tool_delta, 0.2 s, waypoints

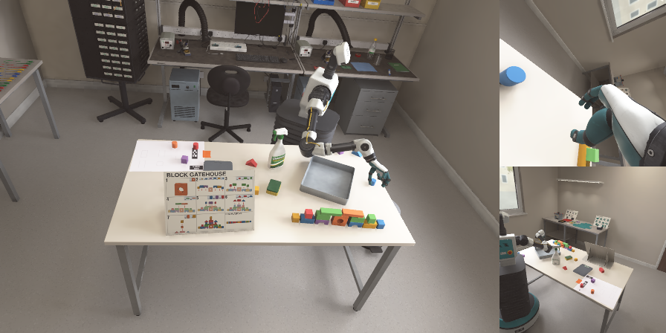R 813 1141 1320, -3 89 -46, 97 -9 -24, 51, tips 15 13 125, 24 80 126, 6 80 125, -10 41 66, -22 39 59. Base. Camera 1256, 6 63 77, 100 -10 0

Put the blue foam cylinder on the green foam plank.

R569504489487499466501t500500500i501500500m500501501r500500500l500500499 B500500500
